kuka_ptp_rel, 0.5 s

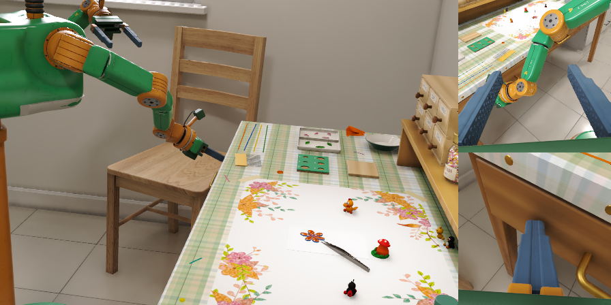R joints 66 7 -123 56 11 -56 -57, 556 -127 51, 83 -21 -51, -24 -97 0, 0. L joints 43 48 -8 105 -55 88 -40, 331 87 374, -1 -95 -31, -100 1 2, 80. Torso joints 671. Camera -450 -1423 643, 58 74 -33, 80 -60 6

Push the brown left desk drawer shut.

R: PTP_REL {A1 -1.02, A2 -0.39, A3 0.44, A4 -9.97, A5 0.58, A6 8.99, A7 -1.97}
L: PTP_REL {A1 0.16, A2 -0.12, A3 -0.18, A4 -0.21, A5 -0.12, A6 0.04, A7 -0.04}
